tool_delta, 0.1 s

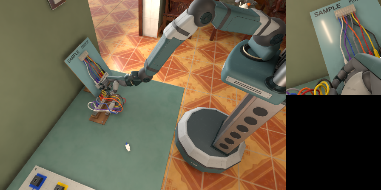R -197 643 521, -62 45 -64, -74 -7 67, 0, tips 18 38 106, 19 53 108, 6 45 62. Base. Camera 704, 1 78 62, 100 -1 0

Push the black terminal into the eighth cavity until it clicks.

R500500500500500500514t499487501i498517500m500498511 B500500500
